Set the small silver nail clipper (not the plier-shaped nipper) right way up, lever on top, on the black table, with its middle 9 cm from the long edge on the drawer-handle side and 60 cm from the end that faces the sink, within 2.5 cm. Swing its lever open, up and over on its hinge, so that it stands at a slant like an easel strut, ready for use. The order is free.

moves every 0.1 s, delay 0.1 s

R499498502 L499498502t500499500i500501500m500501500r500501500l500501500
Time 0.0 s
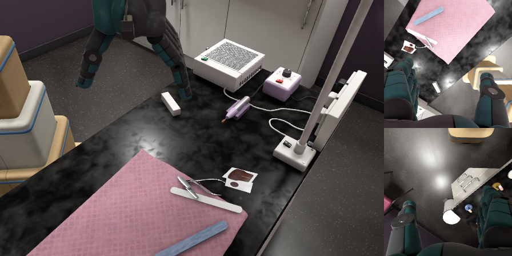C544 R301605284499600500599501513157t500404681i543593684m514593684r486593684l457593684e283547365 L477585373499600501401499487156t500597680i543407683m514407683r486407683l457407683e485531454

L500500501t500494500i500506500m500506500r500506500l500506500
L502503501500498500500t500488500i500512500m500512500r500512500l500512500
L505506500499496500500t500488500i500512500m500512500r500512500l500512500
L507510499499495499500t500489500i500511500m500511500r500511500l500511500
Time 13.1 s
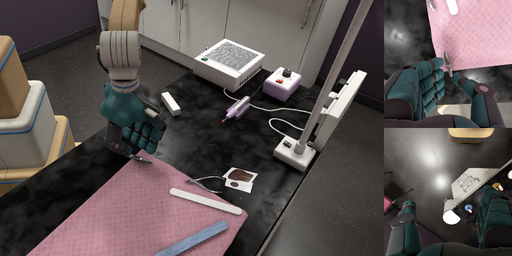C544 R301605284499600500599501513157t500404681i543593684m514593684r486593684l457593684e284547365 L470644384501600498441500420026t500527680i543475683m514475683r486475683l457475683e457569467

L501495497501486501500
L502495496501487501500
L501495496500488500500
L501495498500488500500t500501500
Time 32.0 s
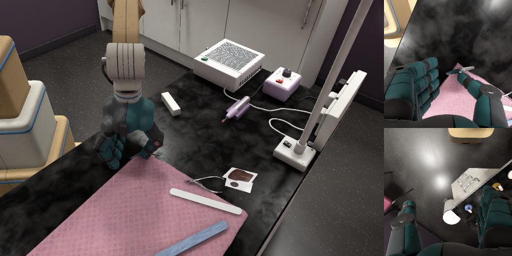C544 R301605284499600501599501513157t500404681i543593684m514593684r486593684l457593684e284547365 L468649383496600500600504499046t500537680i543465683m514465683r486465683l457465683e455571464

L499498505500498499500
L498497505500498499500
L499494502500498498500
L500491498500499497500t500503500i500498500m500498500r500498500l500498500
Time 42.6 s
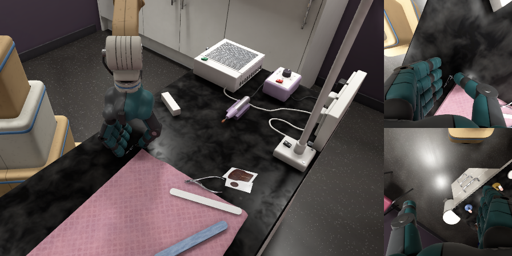C544 R301605284499600500599501513157t500404681i543593684m514593684r486593684l457593684e284547365 L468652395499600500600501491029t500529680i543474683m514474683r486474683l457474683e454569476

L500491503500504501500
L499491502500509500500
L496493498500513500500
L492495493500515500500
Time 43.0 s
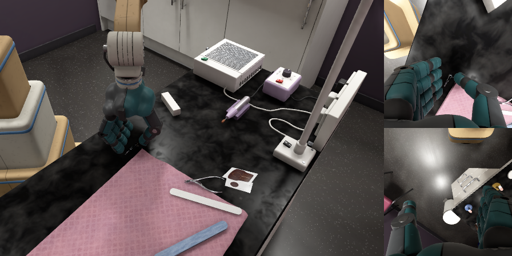C544 R301605284499600500599501513157t500404681i543593684m514593684r486593684l457593684e284547365 L468650396498600500599502485029t500529680i543474683m514474683r486474683l457474683e456568476

L491497492500516500500
L492498494500516500500
L495501498500513500500
L497503501500510500500
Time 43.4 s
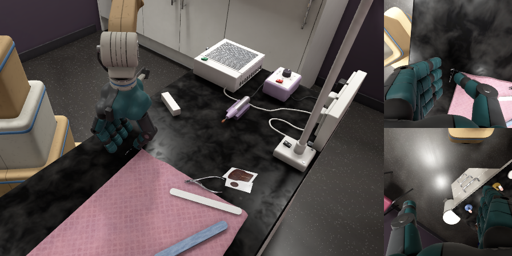C544 R301605284499600500599501513157t500404681i543593684m514593684r486593684l457593684e284547365 L465649392498600501593502462029t500529680i543474683m514474683r486474683l457474683e454570474

L499504502500506500500
L499504502500503500500
L499503503
L499502504
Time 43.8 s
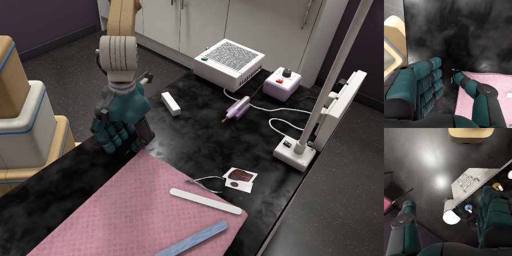C544 R301605284499600500599501513157t500404681i543593684m514593684r486593684l457593684e284547365 L464651393498600501588503453029t500529680i543474683m514474683r486474683l457474683e453571473

L499500507499500499500
L498499509
L497498511
L496498512
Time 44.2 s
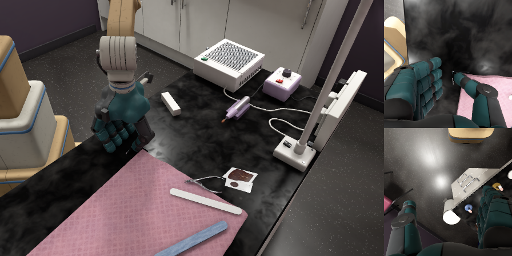C544 R301605284499600500599501513157t500404681i543593684m514593684r486593684l457593684e284547365 L464652395498600500588501452029t500529680i543474683m514474683r486474683l457474683e452571477

L496498512
L496498511
L497499510
L498498507
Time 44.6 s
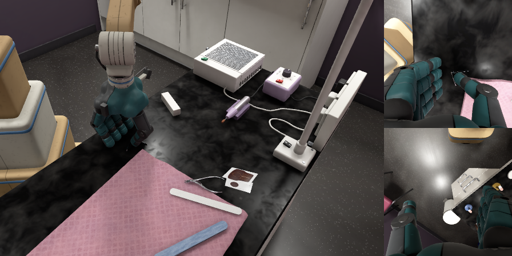C544 R301605284499600501599501513157t500404681i543593684m514593684r486593684l457593684e284547365 L463652400498600500588501452029t500529680i543474683m514474683r486474683l457474683e452570481

L498498505
L498498504
hold
hold
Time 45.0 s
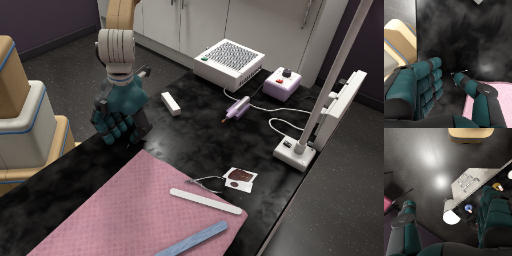C544 R301605284499600500599501513157t500404681i543593684m514593684r486593684l457593684e284547365 L462652402498600500588501452029t500529680i543474683m514474683r486474683l457474683e451569483

hold
hold
L499498498499495498500
L499497495498490495500
L496495492497487494500
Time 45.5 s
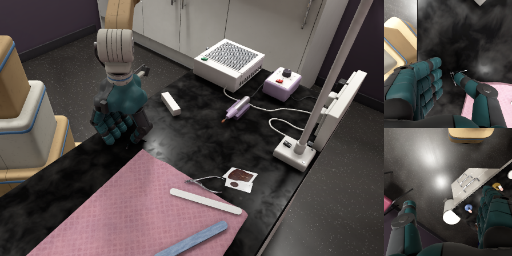C544 R301605284499600500599501513157t500404681i543593684m514593684r486593684l457593684e284547365 L462652401502600499591498459029t500529680i543474683m514474683r486474683l457474683e450570483

L494493491497485494500
L491494492498485495500
L489496494500486498500
L489498496500489500500
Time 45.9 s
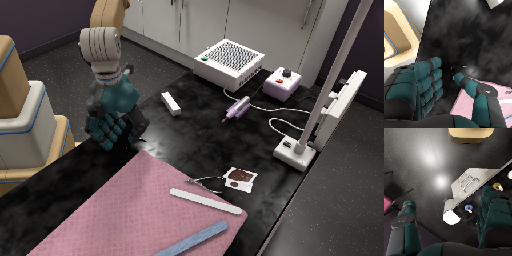C544 R301605284499600500599501513157t500404681i543593684m514593684r486593684l457593684e284547365 L459650397508600498598491480029t500529680i543474683m514474683r486474683l457474683e444575481

L491499498500492500500
L494500500
L496500501
L497501502
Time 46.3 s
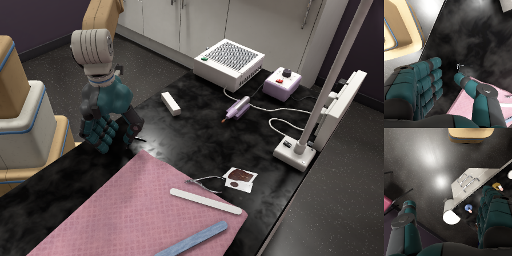C544 R301605284499600500599501513157t500404681i543593684m514593684r486593684l457593684e284547365 L457651396509600499599491487029t500529680i543474683m514474683r486474683l457474683e442576480

L498501501
L498500501
L497499501500500501500
L497498502500500502500
